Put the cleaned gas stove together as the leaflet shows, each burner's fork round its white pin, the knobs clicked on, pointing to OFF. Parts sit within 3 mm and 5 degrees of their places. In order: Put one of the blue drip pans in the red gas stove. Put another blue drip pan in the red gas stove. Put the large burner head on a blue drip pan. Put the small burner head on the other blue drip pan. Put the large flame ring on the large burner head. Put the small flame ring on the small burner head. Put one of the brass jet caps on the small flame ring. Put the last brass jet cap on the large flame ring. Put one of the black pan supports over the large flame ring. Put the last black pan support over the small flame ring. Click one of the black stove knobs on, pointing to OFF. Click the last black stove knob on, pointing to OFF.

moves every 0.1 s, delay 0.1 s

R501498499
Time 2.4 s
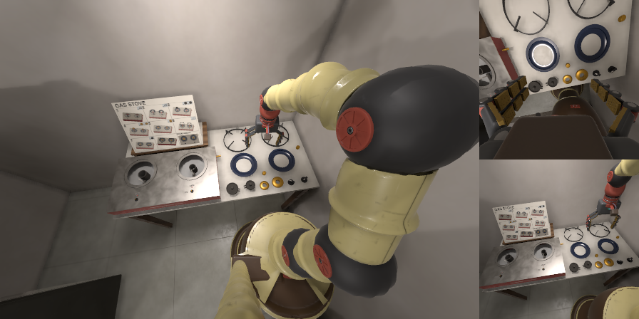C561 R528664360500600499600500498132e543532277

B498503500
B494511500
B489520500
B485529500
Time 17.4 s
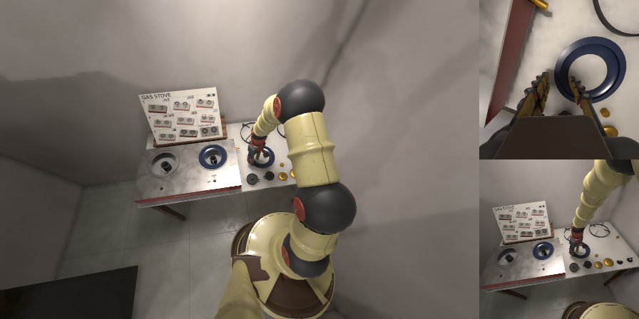C561 R524725371498600498578503562047e535565320

R502505501
R504512503
R504517503
R502517502501500501460
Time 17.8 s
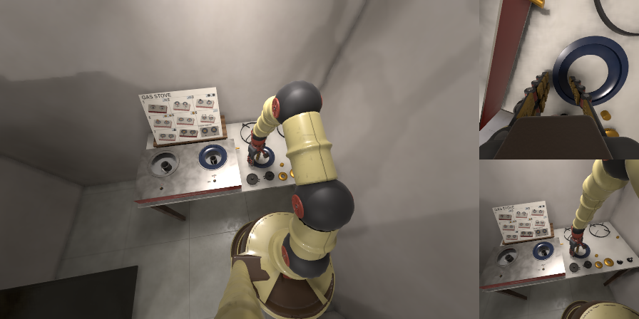C561 R524729372498600498578503562047e535567322

R501514499501500501460
R501508499500500500460
hold
hold
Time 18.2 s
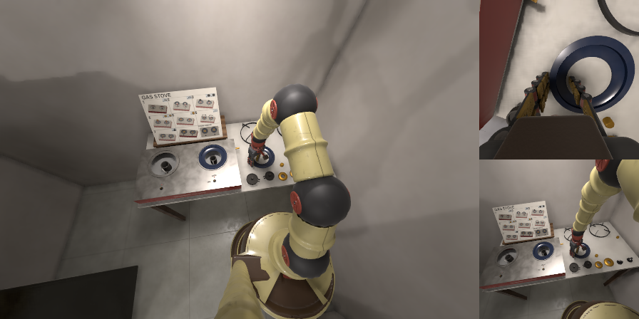C561 R525734373499600499578502562045e535572325

R500503498500500501460
R500503497500500501462
hold
hold
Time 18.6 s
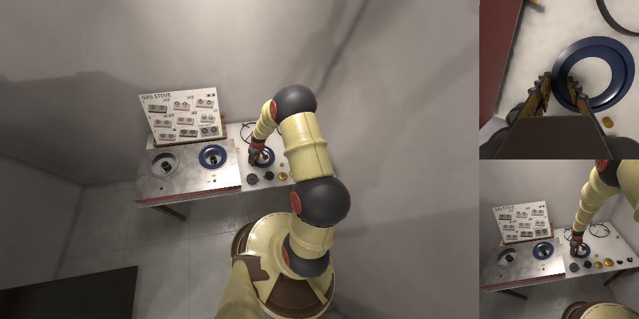C561 R525734373499600500578501562037e534572325

hold
hold
hold
R500502497497500503500
R500501497496500505500
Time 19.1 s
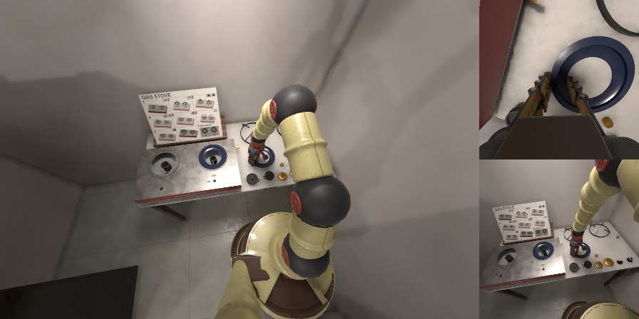C561 R525734373499600500578501562037e534572325

R502501498494500508500
R503500498491500510500
R503499499490500512500
R504499499490500514500
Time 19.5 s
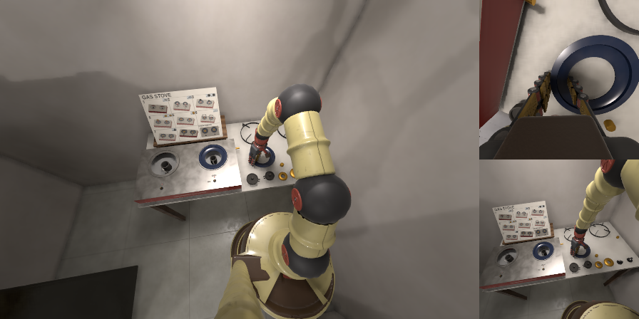C561 R525733374489599491578514562038e538573327

R504498499490500514500
R503497500491500512500
R502493499493500509500
R500486498495500506500
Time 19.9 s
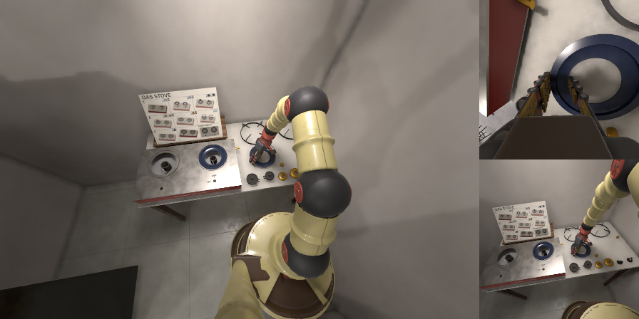C561 R526731374473594479574534558039e546577331

R492475497
R482465497
R469459494
R458459492500500500500
